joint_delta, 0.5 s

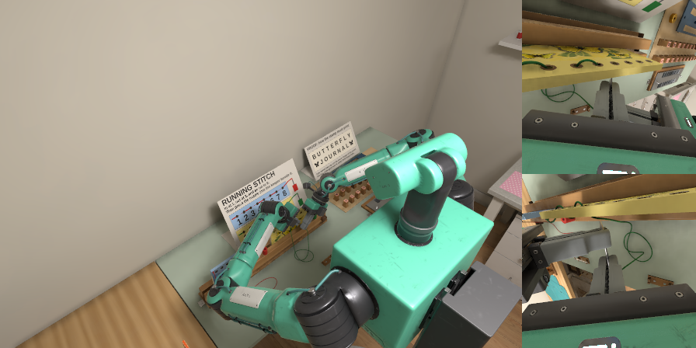R joints 71 51 -103 104 -78 38 -143, 518 -142 142, 0 62 -79, 4 -79 -62, 2. L joints 50 13 -71 85 68 -59 61, 555 -133 142, 0 -61 -79, 1 -79 61, 3. Torso joints 786. Base. Camera -138 554 1279, 60 -45 -66, -63 -77 -5

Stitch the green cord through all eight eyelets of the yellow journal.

R500500500500500500499498 L500500500499500499500515 B500500500
